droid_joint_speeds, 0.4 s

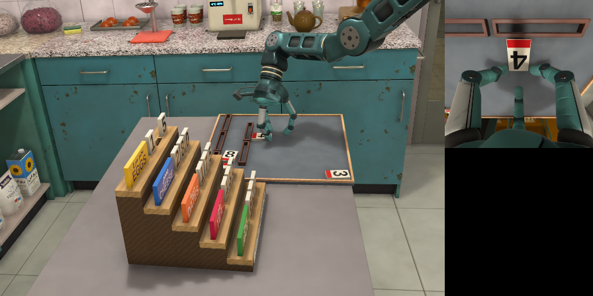R joints 27 39 44 36 -93 80, 521 -165 31, -9 -2 -100, -30 -95 4, 46, tips 0 -31 153, 27 16 153, -27 16 152. Torso joints 804. Base. Camera 179 1066 644, 34 -82 -46, -93 -35 -6

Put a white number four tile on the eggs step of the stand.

[0.00, 0.05, -0.19, 0.00, 0.11, -0.08, 0.72, 0.000, 0.011, 0.000, -0.007, -0.006, 0.000, 0.005, -0.004, 0.000, 0.000, 0.000, 0.000, 0.000]
